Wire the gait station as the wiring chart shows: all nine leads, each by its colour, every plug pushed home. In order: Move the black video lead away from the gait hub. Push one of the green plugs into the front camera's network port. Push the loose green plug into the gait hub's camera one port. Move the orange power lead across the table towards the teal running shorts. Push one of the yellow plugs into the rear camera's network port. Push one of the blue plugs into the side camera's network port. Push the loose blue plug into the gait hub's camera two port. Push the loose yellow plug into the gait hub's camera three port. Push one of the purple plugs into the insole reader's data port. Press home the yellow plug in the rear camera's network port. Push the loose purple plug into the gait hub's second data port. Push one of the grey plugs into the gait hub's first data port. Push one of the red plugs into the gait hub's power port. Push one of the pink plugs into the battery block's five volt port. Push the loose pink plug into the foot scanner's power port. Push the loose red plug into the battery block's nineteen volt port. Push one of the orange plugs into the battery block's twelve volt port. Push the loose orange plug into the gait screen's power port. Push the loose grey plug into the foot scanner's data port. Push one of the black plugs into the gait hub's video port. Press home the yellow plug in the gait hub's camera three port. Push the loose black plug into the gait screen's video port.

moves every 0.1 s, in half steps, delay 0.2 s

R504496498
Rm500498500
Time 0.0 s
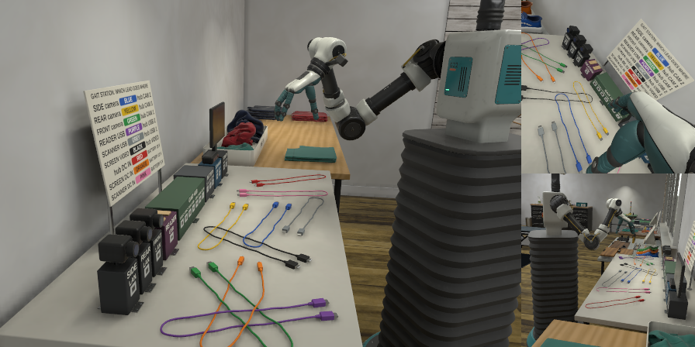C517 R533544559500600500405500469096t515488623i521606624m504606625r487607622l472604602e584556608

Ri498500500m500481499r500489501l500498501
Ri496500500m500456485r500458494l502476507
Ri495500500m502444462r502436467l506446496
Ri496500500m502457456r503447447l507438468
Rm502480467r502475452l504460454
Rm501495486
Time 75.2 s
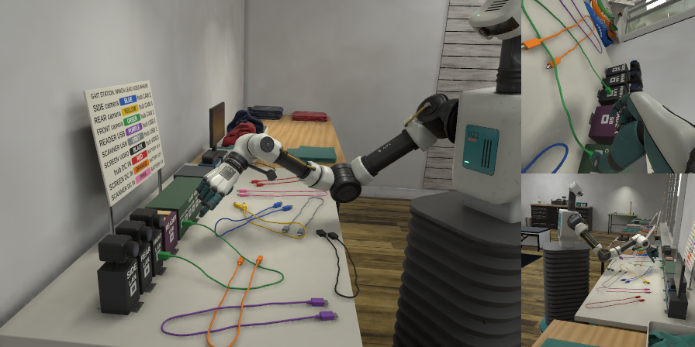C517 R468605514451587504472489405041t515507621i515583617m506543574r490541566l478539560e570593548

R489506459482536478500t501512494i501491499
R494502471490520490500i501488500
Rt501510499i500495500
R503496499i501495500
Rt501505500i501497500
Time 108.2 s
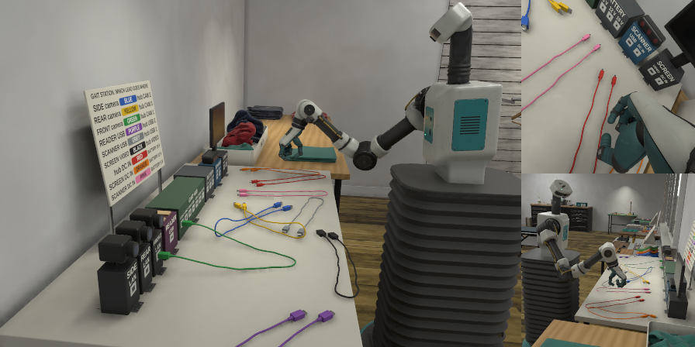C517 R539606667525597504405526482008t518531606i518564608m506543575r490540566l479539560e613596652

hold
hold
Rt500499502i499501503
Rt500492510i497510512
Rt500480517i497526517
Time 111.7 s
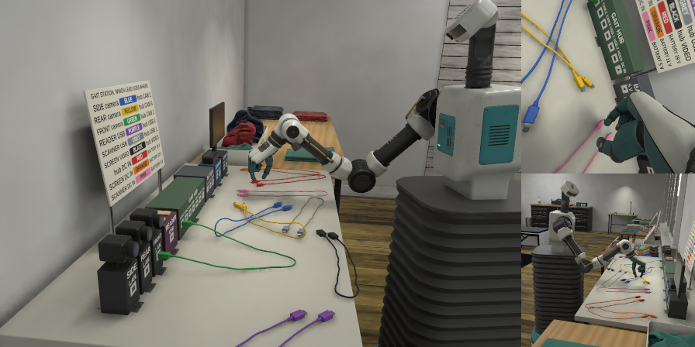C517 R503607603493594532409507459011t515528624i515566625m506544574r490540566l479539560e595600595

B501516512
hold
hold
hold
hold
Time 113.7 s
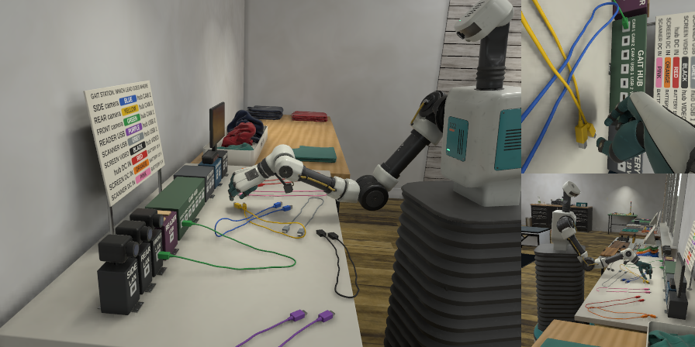C517 R485619583463575556417500444012t515528624i515566626m506544574r490540566l479539560e597606566

R493496517499498502500
R494504515499496502500
R499514506
R502522501
R501522498
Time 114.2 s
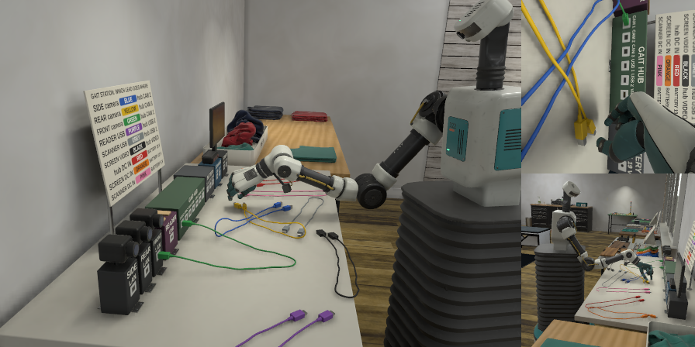C517 R484620586462575555418500443012t515528624i515566626m506544574r490540566l479539560e596606569

R502518497
R503510495
R508504491
R512498486
R513496485
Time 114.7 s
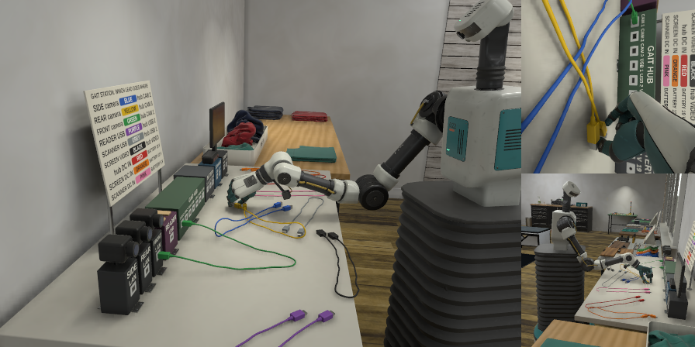C517 R484626585462575555418500443012t515528624i515566626m506544574r490540566l479539560e597607569

R512496484
R508496486
R508498491
hold
hold
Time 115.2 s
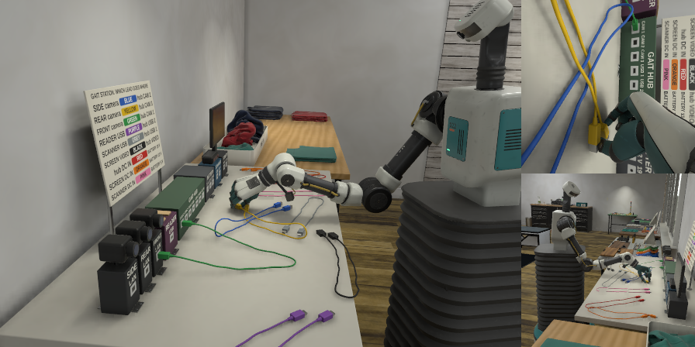C517 R486626582462575554418500443012t515528624i515566626m506544574r490540566l479539560e600608566

R501496498
hold
R502496497
R506494490502504501500
R507494483502508501500
R506494485
R504494493500502500500
hold
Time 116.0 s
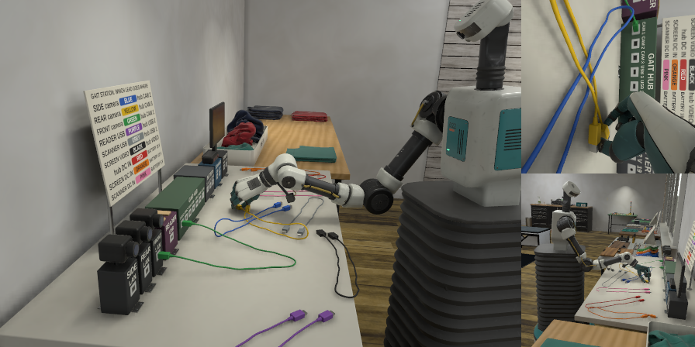C517 R487626580463574556416500446012t515528624i515566626m506544574r490540566l479539560e600609563

hold
Rt500501500i500498500
Rt500505500i501495500
R501498498i501494500
Ri501494500
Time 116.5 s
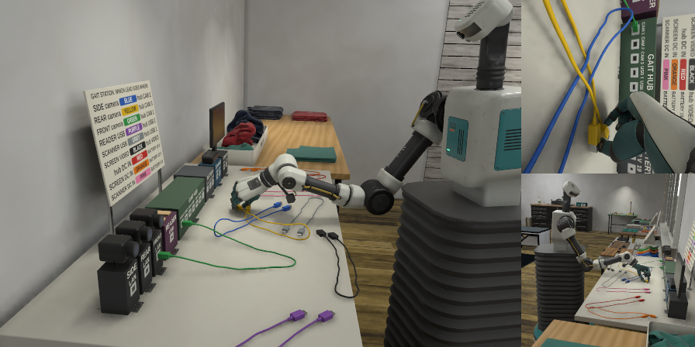C517 R488626580464574556416500446012t515528624i515566626m506544574r490540566l479539560e600609563

Rt500504500i500494500
Ri500494500
Rt500501500i500498499
Rt501512496i502487495m500500499r500500498l500500498
Rt503524491i505477489m500500497r500500497l500500497
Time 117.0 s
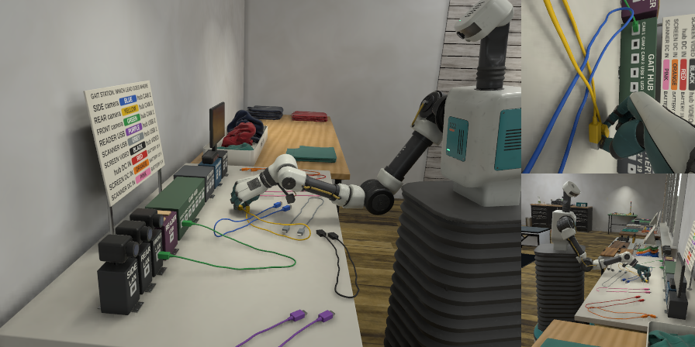C517 R487626580464574556416500446004t515532625i516559626m506544574r490540566l479539560e600609563

Rt504530486i506472485l501500497
Rt504529487m500500497r500500497l501501497
R503484502499496493500t504530487i506471486m500500497r500500497
R505464507500488484500t504529487m500500497l500500498
R506454510505478471500m500500497r500500497l500500498
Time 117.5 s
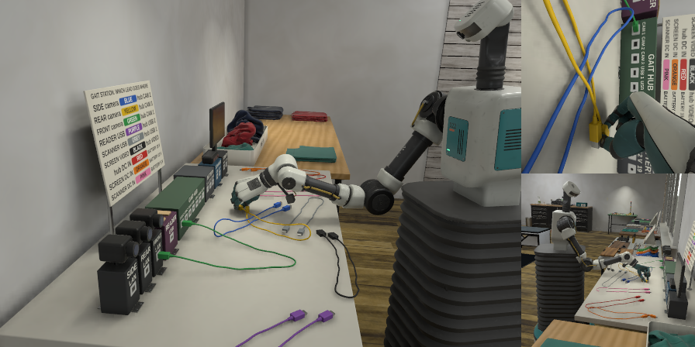C517 R487626580464574556416500446001t515534624i516557625m506544571r490540563l479539557e600609563

R505462507512470454500
R501470505517464445500i506471485m500500497r500501497l500501498
R501472505520460445500
R505476507522458446500
R508478509525458448500m500500497r500501498l500501498
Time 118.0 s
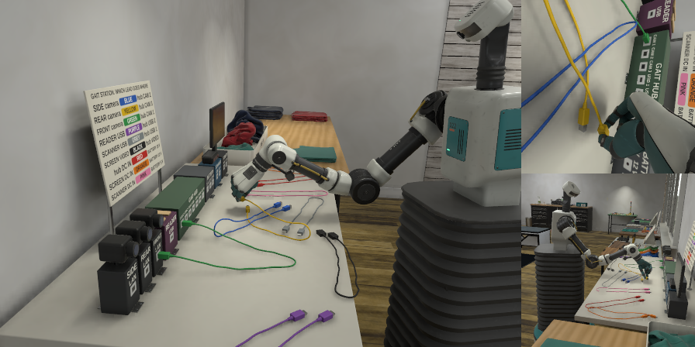C517 R488618582476579556434529431001t515534624i516557626m506544567r490540559l479540554e587599566

R510488510529458452500
R510502510534456457500
R511514509539456460500m500501499r499501499
R512520507541454464500
R510526506535462474500
